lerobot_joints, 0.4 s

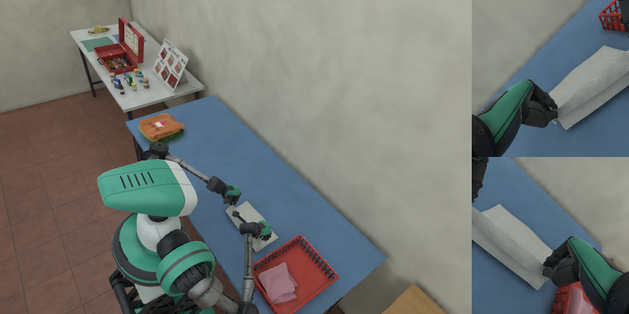R joints 33 38 -42 123 21 -83 45, 470 -105 98, 3 1 -100, 99 13 3, 0, tips 15 35 125, 22 50 125, 4 52 126, -13 47 122, -28 49 109. L joints 70 55 -82 123 34 -69 69, 472 124 96, 3 0 -100, -99 12 -3, 0, tips 15 -37 125, 22 -51 126, 3 -48 126, -13 -47 122, -27 -49 110. Torso joints 260. Base. Camera -141 -636 1395, 44 56 -70, 83 -56 7
{"right_j1.pos": 32.6, "right_j2.pos": 37.6, "right_j3.pos": -42.2, "right_j4.pos": 122.8, "right_j5.pos": 20.7, "right_j6.pos": -83.3, "right_j7.pos": 45.0, "right_grip.pos": 0, "right_thumb_x.pos": 15.3, "right_thumb_y.pos": 35.4, "right_thumb_z.pos": 124.7, "right_index_x.pos": 21.7, "right_index_y.pos": 49.8, "right_index_z.pos": 125.5, "right_middle_x.pos": 4.2, "right_middle_y.pos": 51.7, "right_middle_z.pos": 125.8, "right_ring_x.pos": -12.7, "right_ring_y.pos": 47.3, "right_ring_z.pos": 121.9, "right_little_x.pos": -27.8, "right_little_y.pos": 48.7, "right_little_z.pos": 108.7, "left_j1.pos": 69.8, "left_j2.pos": 54.9, "left_j3.pos": -82.3, "left_j4.pos": 123.1, "left_j5.pos": 34.0, "left_j6.pos": -69.5, "left_j7.pos": 68.6, "left_grip.pos": 0, "left_thumb_x.pos": 15.2, "left_thumb_y.pos": -37.3, "left_thumb_z.pos": 124.7, "left_index_x.pos": 21.9, "left_index_y.pos": -51.0, "left_index_z.pos": 125.8, "left_middle_x.pos": 3.2, "left_middle_y.pos": -48.1, "left_middle_z.pos": 125.6, "left_ring_x.pos": -12.6, "left_ring_y.pos": -47.1, "left_ring_z.pos": 121.9, "left_little_x.pos": -27.3, "left_little_y.pos": -48.9, "left_little_z.pos": 109.6, "t1.pos": 260.4, "forward.pos": 0.0, "left.pos": 0.0, "turn_left.pos": 0.0}

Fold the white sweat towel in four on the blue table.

{"right_j1.pos": 35.3, "right_j2.pos": 34.7, "right_j3.pos": -42.6, "right_j4.pos": 114.6, "right_j5.pos": 21.0, "right_j6.pos": -79.4, "right_j7.pos": 42.1, "right_grip.pos": 0, "right_thumb_x.pos": 20.4, "right_thumb_y.pos": 76.7, "right_thumb_z.pos": 102.1, "right_index_x.pos": 18.8, "right_index_y.pos": 27.2, "right_index_z.pos": 113.6, "right_middle_x.pos": 4.8, "right_middle_y.pos": 40.2, "right_middle_z.pos": 119.5, "right_ring_x.pos": -12.7, "right_ring_y.pos": 47.2, "right_ring_z.pos": 121.9, "right_little_x.pos": -27.7, "right_little_y.pos": 49.1, "right_little_z.pos": 108.7, "left_j1.pos": 69.5, "left_j2.pos": 51.3, "left_j3.pos": -81.9, "left_j4.pos": 115.0, "left_j5.pos": 34.5, "left_j6.pos": -66.0, "left_j7.pos": 65.5, "left_grip.pos": 0, "left_thumb_x.pos": 20.3, "left_thumb_y.pos": -78.1, "left_thumb_z.pos": 102.1, "left_index_x.pos": 18.2, "left_index_y.pos": -27.8, "left_index_z.pos": 113.7, "left_middle_x.pos": 4.9, "left_middle_y.pos": -36.7, "left_middle_z.pos": 118.5, "left_ring_x.pos": -12.6, "left_ring_y.pos": -47.5, "left_ring_z.pos": 121.5, "left_little_x.pos": -27.3, "left_little_y.pos": -49.2, "left_little_z.pos": 109.5, "t1.pos": 260.4, "forward.pos": 0.0, "left.pos": 0.0, "turn_left.pos": 0.0}
